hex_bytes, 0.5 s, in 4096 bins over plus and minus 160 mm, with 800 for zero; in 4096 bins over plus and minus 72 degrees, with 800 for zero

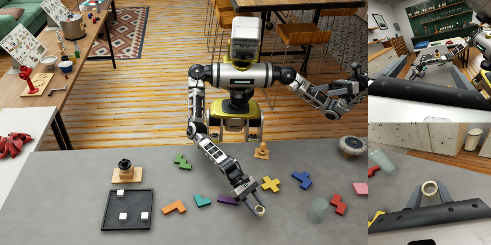R 269 1029 691, 56 51 -65, -76 0 -65, 38. L 542 683 1008, -98 7 -17, -13 43 89, 110. Base. Camera 1088, -2 64 77, 100 3 0

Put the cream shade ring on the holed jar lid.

615AED2776B27BB8D2BFB800800800800800800000800800800
